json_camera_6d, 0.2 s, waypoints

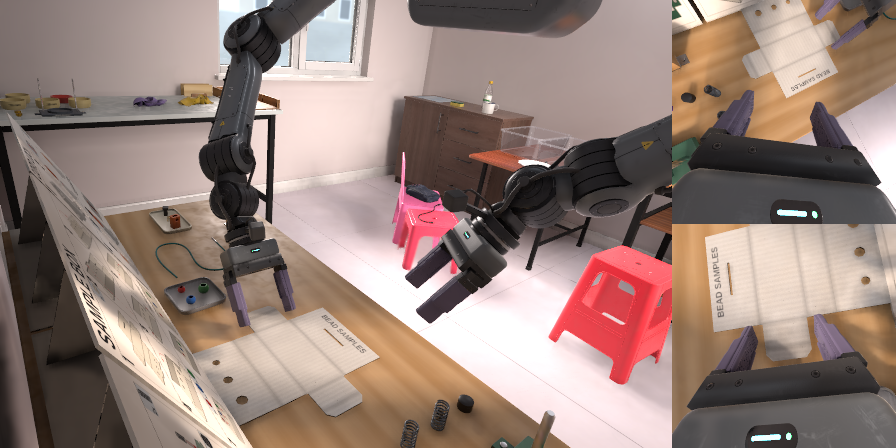R -122 155 770, 30 95 -11, -79 18 -59, 80. L 128 104 647, -68 67 28, -3 -41 91, 80. Base. Camera 1285, 9 -91 -41
{"right": {"position": [-0.122, 0.155, 0.770], "rotation": [0.539, -0.265, -0.800, -0.787, 0.180, -0.590], "gripper": 0.080}, "left": {"position": [0.128, 0.104, 0.647], "rotation": [-0.730, -0.615, -0.297, -0.026, -0.410, 0.912], "gripper": 0.080}, "base": [0.000, 0.000, 0.000]}

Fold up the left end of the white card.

{"right": {"position": [-0.123, 0.158, 0.772], "rotation": [0.539, -0.264, -0.800, -0.788, 0.178, -0.590], "gripper": 0.080}, "left": {"position": [0.128, 0.104, 0.648], "rotation": [-0.730, -0.615, -0.297, -0.026, -0.410, 0.912], "gripper": 0.080}, "base": [0.000, 0.000, 0.000]}
